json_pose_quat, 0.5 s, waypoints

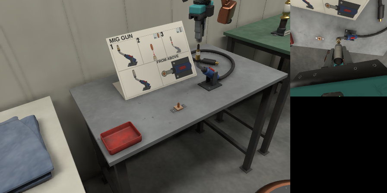R 677 90 280, 0 0 -100, 37 -93 0, 24. Camera 33 687 577, 74 -37 -57, -49 -87 -8
{"arm": {"position": [0.677, 0.090, 0.280], "rotation": [0.001, 0.983, 0.186, 0.001], "gripper": 0.024}}

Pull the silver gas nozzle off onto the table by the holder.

{"arm": {"position": [0.685, 0.172, 0.266], "rotation": [0.000, 0.971, 0.240, -0.001], "gripper": 0.000}}
